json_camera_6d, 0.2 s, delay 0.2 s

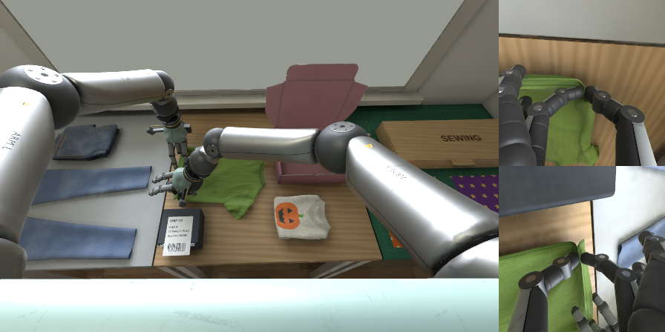R -246 90 770, -54 45 71, -84 -29 -45, 0, tips 0 -12 143, 23 78 145, 0 5 142, -23 78 145. L -251 -66 871, 2 53 85, -1 -85 53, 0, tips 0 11 143, 23 -77 145, 0 -5 143, -23 -78 145. Base. Head 0 57. Camera 748, 0 -54 -84
{"right": {"position": [-0.246, 0.090, 0.770], "rotation": [-0.008, 0.843, -0.538, -0.845, -0.293, -0.448], "gripper": 0.000, "thumb": [0.000, -0.012, 0.143], "index": [0.023, 0.078, 0.145], "middle": [0.000, 0.005, 0.142], "ring": [-0.023, 0.078, 0.145]}, "left": {"position": [-0.251, -0.066, 0.871], "rotation": [-1.000, 0.020, 0.010, -0.012, -0.850, 0.527], "gripper": 0.000, "thumb": [0.000, 0.011, 0.143], "index": [0.023, -0.077, 0.145], "middle": [0.000, -0.005, 0.143], "ring": [-0.023, -0.078, 0.145]}, "base": [0.000, 0.000, 0.000], "head": [-0.001, 0.999]}

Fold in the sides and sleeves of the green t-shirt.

{"right": {"position": [-0.262, 0.099, 0.785], "rotation": [-0.008, 0.843, -0.538, -0.841, -0.296, -0.453], "gripper": 0.000, "thumb": [0.000, 0.007, 0.133], "index": [0.023, 0.078, 0.145], "middle": [0.000, -0.021, 0.127], "ring": [-0.023, 0.078, 0.145]}, "left": {"position": [-0.268, -0.058, 0.885], "rotation": [-1.000, 0.007, -0.010, -0.012, -0.843, 0.538], "gripper": 0.000, "thumb": [0.000, -0.007, 0.133], "index": [0.023, -0.078, 0.145], "middle": [0.000, 0.020, 0.127], "ring": [-0.023, -0.077, 0.145]}, "base": [0.000, 0.000, 0.000], "head": [-0.002, 0.999]}
